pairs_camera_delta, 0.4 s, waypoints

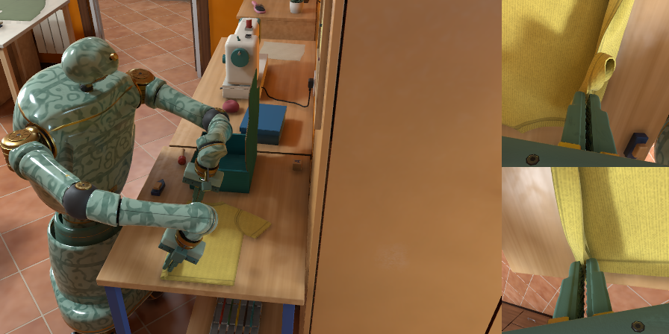R -225 271 1331, -47 68 57, 88 45 19, 5. L -165 104 1488, -26 77 58, -96 -29 -5, 3. Base. Camera 1026, 0 -82 -58

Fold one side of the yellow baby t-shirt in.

R: position x=+10 y=+8 z=+5 rotation rx=+0.7 ry=-3.4 rz=+4.4 grip=+2 | L: position x=+33 y=+26 z=+13 rotation rx=+0.0 ry=-1.5 rz=+1.7 grip=-3
